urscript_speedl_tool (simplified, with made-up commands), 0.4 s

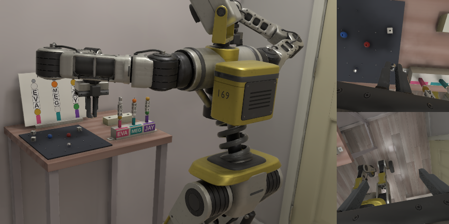R 246 230 1543, 0 100 0, 79 0 61, 110. L -254 416 1343, -1 100 1, 86 0 51, 12. Base. Camera 501, 2 28 96, 100 -6 0

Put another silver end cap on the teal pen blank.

right: speedl(in_tool([0.000, 0.000, 0.000, 0.00, 0.00, 0.00]), a=5)
right: rq_move(0)
left: speedl(in_tool([-0.018, 0.080, -0.137, -0.01, -0.01, -0.66]), a=5)
left: rq_move(255)
set_base([0.000, 0.000, 0.000])
